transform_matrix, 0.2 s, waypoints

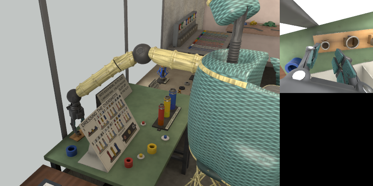R 883 158 78, -1 -1 -100, -31 -95 2, 48. Base. Camera -238 1031 1064, 52 -71 -47, -81 -59 0
matrix: 0.950 -0.313 -0.009 0.883 -0.313 -0.949 -0.014 0.158 -0.004 0.016 -1.000 0.078; gripper: 0.048
base: 0.000 0.000 0.000

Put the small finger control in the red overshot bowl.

matrix: 0.952 -0.307 0.001 0.889 -0.307 -0.952 0.000 0.163 0.000 0.000 -1.000 0.070
